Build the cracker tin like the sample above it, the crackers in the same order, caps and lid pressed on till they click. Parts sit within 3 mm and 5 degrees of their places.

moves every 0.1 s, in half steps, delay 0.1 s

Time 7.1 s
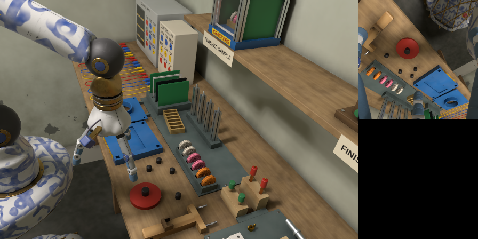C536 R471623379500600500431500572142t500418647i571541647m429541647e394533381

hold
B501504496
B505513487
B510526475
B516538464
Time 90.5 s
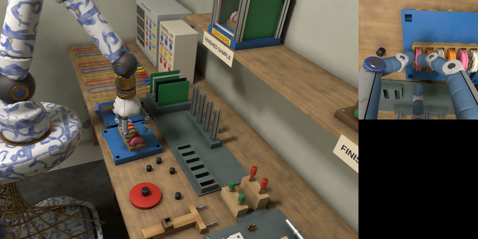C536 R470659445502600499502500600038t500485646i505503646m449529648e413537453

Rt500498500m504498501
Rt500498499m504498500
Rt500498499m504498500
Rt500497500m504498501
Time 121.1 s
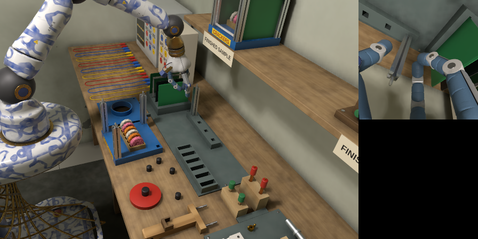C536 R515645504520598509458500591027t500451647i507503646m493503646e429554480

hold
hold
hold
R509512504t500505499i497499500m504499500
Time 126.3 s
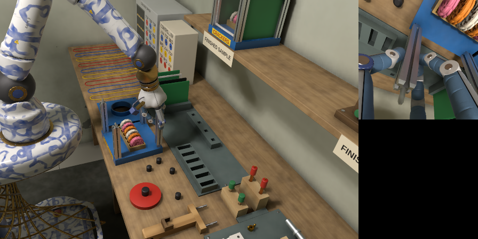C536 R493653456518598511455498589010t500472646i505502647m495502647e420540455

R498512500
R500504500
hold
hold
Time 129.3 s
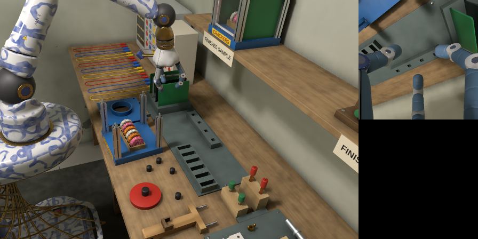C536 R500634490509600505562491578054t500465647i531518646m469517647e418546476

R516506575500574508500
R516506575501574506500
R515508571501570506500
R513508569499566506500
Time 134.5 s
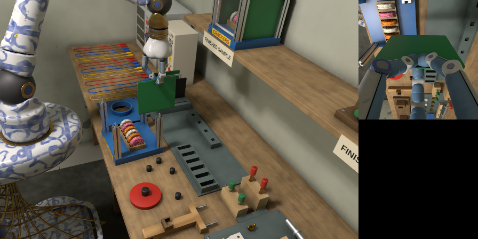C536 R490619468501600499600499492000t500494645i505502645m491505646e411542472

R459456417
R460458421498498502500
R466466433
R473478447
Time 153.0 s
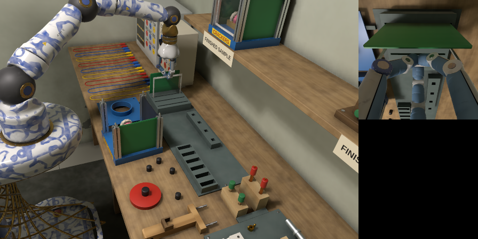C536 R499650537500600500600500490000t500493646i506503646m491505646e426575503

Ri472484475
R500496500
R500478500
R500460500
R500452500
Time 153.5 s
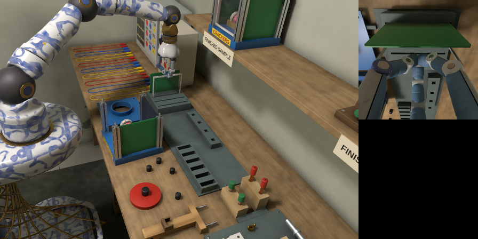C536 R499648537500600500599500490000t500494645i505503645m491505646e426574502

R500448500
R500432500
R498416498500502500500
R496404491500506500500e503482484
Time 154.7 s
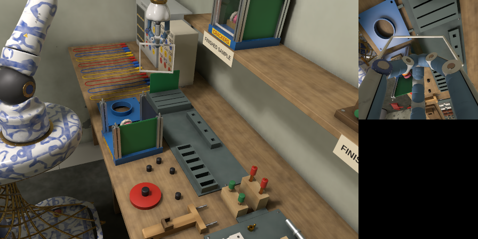C536 R486606514500600501587500450000t500494645i505503645m491505646e410550486

R450490403498550502500e442458446
R450490403498550502500
R450492405498550502500
R450492403496550501500e447470433
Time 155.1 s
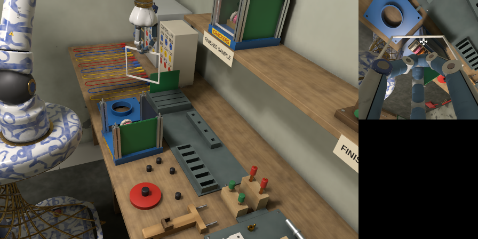C536 R475604493499600501562501421000t500494645i505503645m491505646e397540474

R450494403496550501500e445486463
R448494402496550501500
R448494404496550501500
R451496409498548502500
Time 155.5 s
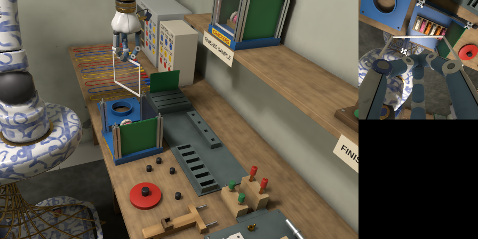C536 R464603471499600500528501404000t500494645i505503645m491505646e384536466

R455504416498544502500
R468522440496532501500e485510523
R482532463496518501500
R491522484498508502500
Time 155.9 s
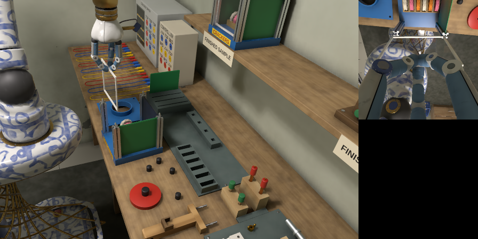C536 R455605454499600500497500400000t500494645i505503645m491505646e377539473

R497508495
hold
hold
R500510500498498498500
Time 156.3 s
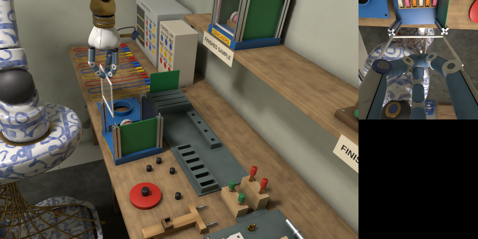C536 R454608452498600499493499400000t500494645i505503645m491505646e377540474

R500522502498496498500
R500524502
R500522500
R500518500
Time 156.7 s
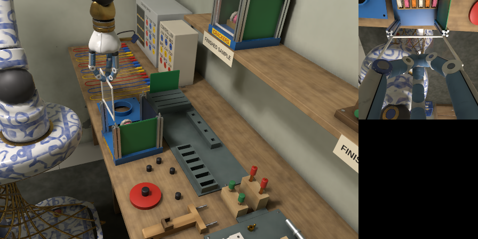C536 R454612452499600499495499400000t500494645i505503645m491505646e377540474

R500514502
R500514500
R500514500
R500510500e500498492
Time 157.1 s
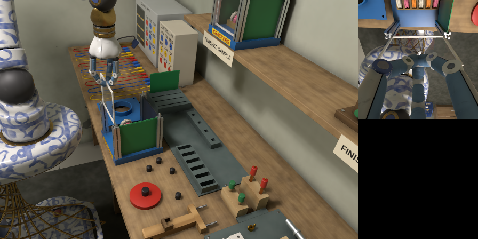C536 R454616452499600499495499400000t500494645i505503645m491505646e377540474

hold
hold
hold
R500522500
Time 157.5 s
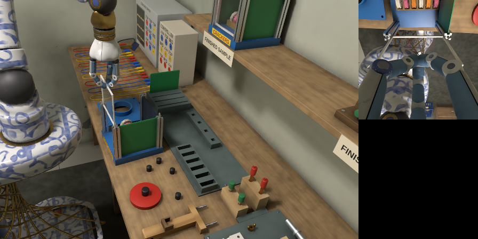C536 R454617452499600499495499400000t500494645i505503645m491505646e377540473

R500544500
R500558500
R500566498e520490484
R500568498e524488477
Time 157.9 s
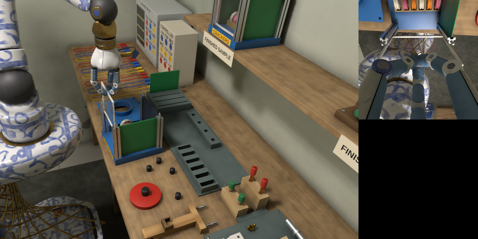C536 R454626452499600499495499400000t500494645i505503645m491505646e379539473

R500566498e528488475
R500560500e530490474
R500552500
R500538500
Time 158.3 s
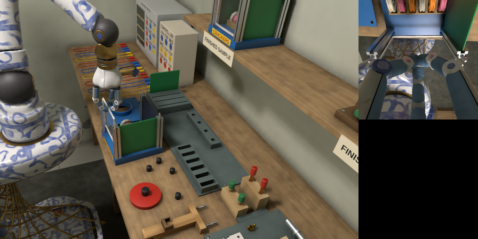C536 R454640452498600499495499400000t500494645i505503645m491505646e386536467

R500524500
R500510500
hold
hold
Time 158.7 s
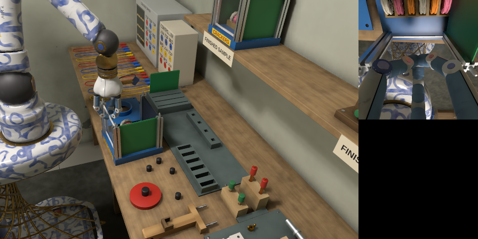C536 R454647452499600499495499400000t500494645i505503645m491505646e390536464

Rt500517489i478487483m523487483
Rt500506497i492495495m508495495
Rt500499500i501500500m499500500
Rt500499500i501501500m499501500
Rt500499499i501501499m499501499
Rt500498499i501501499m499501499
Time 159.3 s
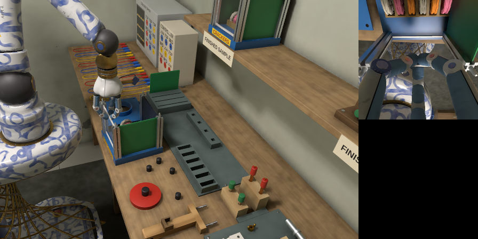C536 R454646452499600499495499400003t500492646i507504646m489506647e390536464

Rt500494500i505503500m496503500
Rt500492501i507504501m494504500
Ri507504501m496503501
Rm499500501
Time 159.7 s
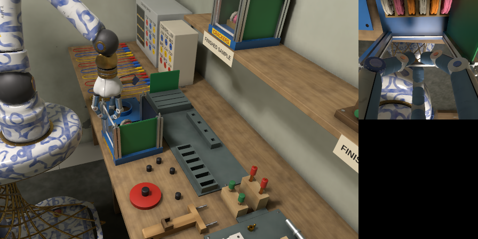C536 R454646452499600499495499400015t500485646i512507646m485509646e390536464

Rt500498500
Rm501499500
Ri500501500
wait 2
R500476500t500494500i505503500m495503500
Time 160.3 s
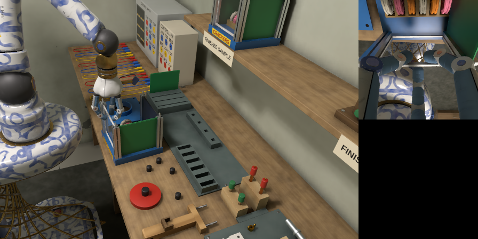C536 R454646452499600499495499400019t500482646i515509646m485509647e390536464

R502452502500498500500i506503500m494504500
R508452520500492500500t500495500m495503500
R516462538500482500500
R525476563502470500500e507494485
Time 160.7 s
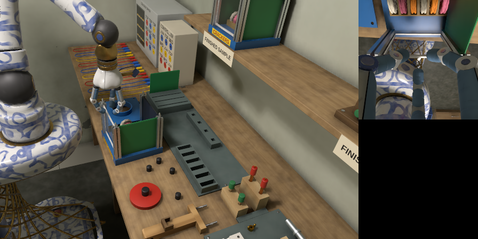C536 R454639454499600499498499400031t500476646i520512646m480512647e385537468

R533490583502462500500e529490472
R539496593502458500500e541494482
R541494599502456500500e541506511
R541492601502454500500e536516541
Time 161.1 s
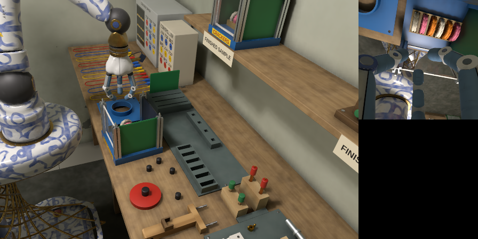C536 R461636470499600499524499403032t500476646i521512646m479512647e390536465

R541494599502454498500e533524556
R541496599504454499500
R539496599504454501500
R539496599502454500500
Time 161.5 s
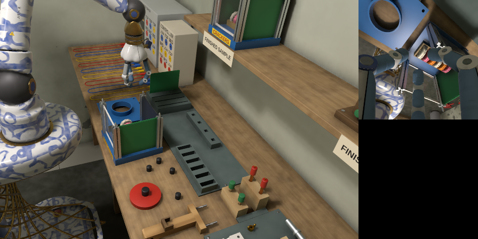C536 R470634493499600499556499417032t500476646i521512646m479512647e397541477

R541496599502454498500
R543500600502454498500
R544502598504454501500
R546506596502454500500
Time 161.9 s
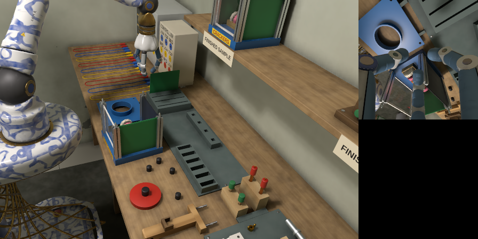C536 R479633515500600499581500442032t500476646i521512646m479512647e406549488

R548510597502454498500
R547512592504456499500
R545514584504458499500
R537522564502468498500
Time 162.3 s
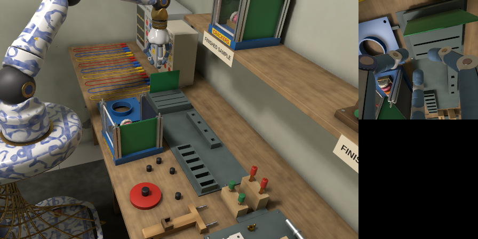C536 R489635536499600499596500473032t500476646i521512646m479512647e419562497

R524528540502480498500
R512518519502490498500
R505506505
hold
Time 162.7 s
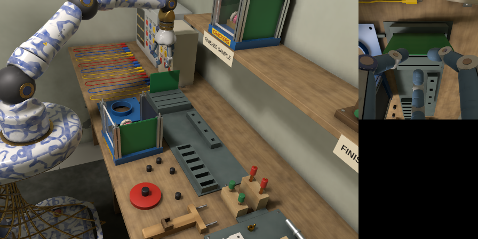C536 R495639545500600499599500490032t500476646i521512646m479512647e427572501

hold
R503518497t500504500i496498500m505497500
R504536493e498508508
R503540495t500504500e498512510
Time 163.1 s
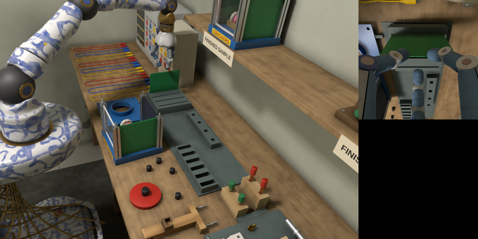C536 R495642545500600500599500490028t500478646i519511646m481511647e427573501

R500534500500498500500t500504500i496498500m505497500e498510508
R500520502t500504500i496498500m505497500e499506506
R500506500t500504500i496498500m505497500
Rt500504500i496498500m505497499
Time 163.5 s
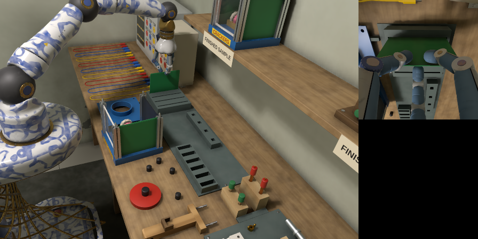C536 R495648545500600500600500491017t500483646i515509646m487508647e427575503

Rt500504500i496498500m505497499
Rt500504500i496497500m505497500
Rt500504500i496497500
Rt500505500i496497500m499500500
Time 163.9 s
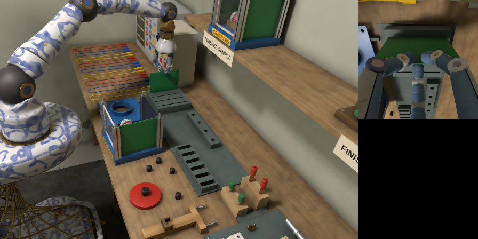C536 R495648545500600500600500491008t500487647i511506647m491505647e427575503

Rt500505500i495498500
Rt500505500i495498500
Rt500506500i495498500
Rt500508495i489494492m513493493
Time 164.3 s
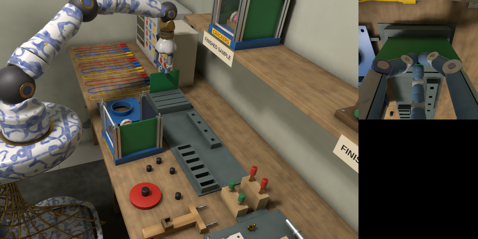C536 R495648545500600500600500491003t500492647i507504648m489506647e427575503

Rt500517488i478487482m524486483
R500496500t500523482i471483472m532482473
R498480500t500522484i472484474m530483474
R498462500t500522485m530483475
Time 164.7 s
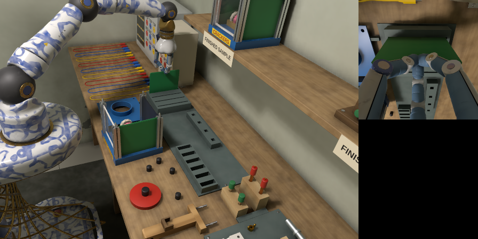C536 R495648545500600500600500491000t500494645i505503646m492504646e427575503

R500452498
R499450496
R490450481
R480450461
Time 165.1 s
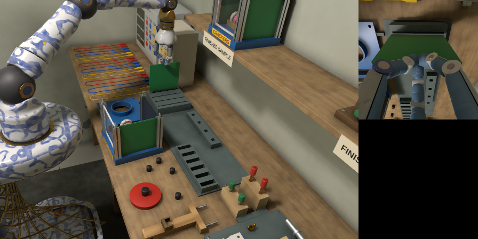C536 R495637544500600500600500491000t500494645i505503646m492504646e426572501

R469454438
R460460421
R456462412
R454462412498498502500e444436447
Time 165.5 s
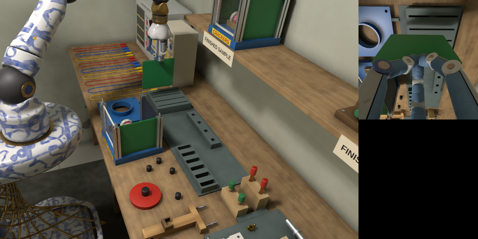C536 R487628529501600501600499491000t500494645i505503646m492504646e417558493

R454462410e448442441
R453464410e452446432
R454464410
R454462412496498499500
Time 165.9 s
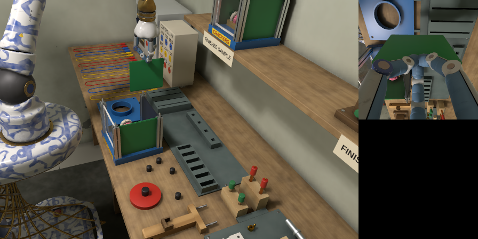C536 R477620510501600500600499492000t500494645i505503646m492504646e405544479

R456462412
R454462410
R458464415
R461468420
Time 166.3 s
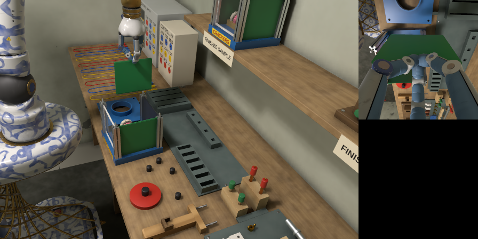C536 R467612490502600500600498493000t500494645i505503646m492504646e397534456

R467478435498498502500
R477490454
R489496477
R495498493
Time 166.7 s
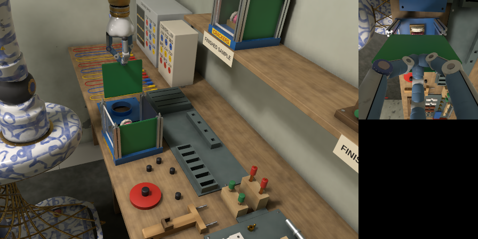C536 R461608478501600499600499494000t500494645i505503646m492504646e395533432

hold
hold
R502498502500498500500
R501500504502494500500
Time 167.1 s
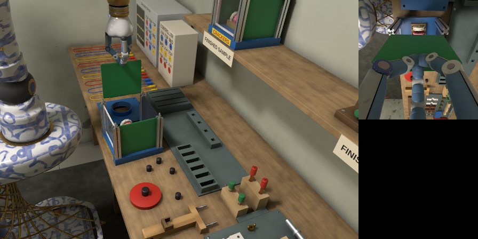C536 R461608478501600499600499494000t500494645i505503646m492504646e395533431

R502506502502494500500
R502514500502496500500
R502518500
R500516500
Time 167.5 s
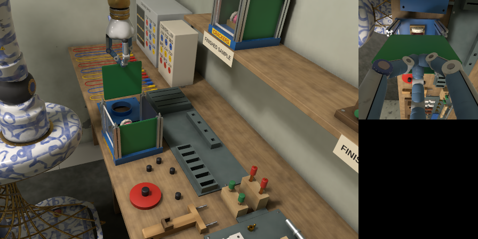C536 R461610478501600500600499497000t500494645i505503646m492504646e395533432

R500514500
R500512500
R500512500
R500514500
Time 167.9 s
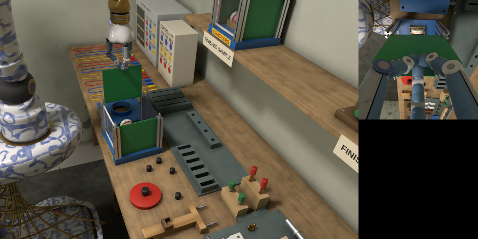C536 R461614478501600500600499497000t500494645i505503646m492504646e395533433

hold
hold
hold
R500522500
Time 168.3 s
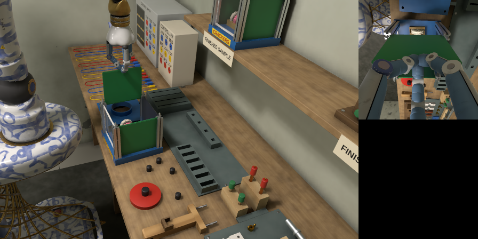C536 R461615478501600500600499497000t500494645i505503646m492504646e395533434

R500546500
R500558500
R500564500
R500568500
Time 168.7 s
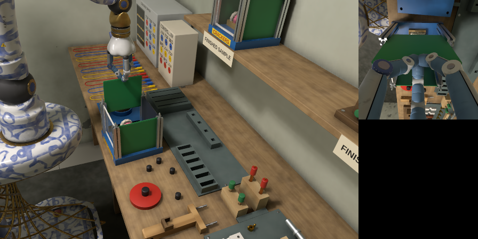C536 R461626478500600500600500497000t500494645i505503646m492504646e395532439

R500568500
R500560500
R500552500e504508556
R500538500
